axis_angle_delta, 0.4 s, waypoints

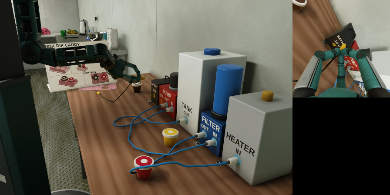R 395 -272 148, 67 -57 -47, -38 -81 45, 3, tips 0 -11 152, 7 4 151, -9 5 152. Base. Camera -573 -801 450, 84 42 -35, 44 -90 0

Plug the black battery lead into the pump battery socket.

position: 0.9 -1.7 -7.7; rotation: 0.27 0.60 -0.76 3.6; gripper: 0.0; thumb: 0.0 0.3 -0.2; index: 0.0 -0.1 -0.1; middle: 0.4 -0.2 -0.2
base: 0.0 0.0 0.0
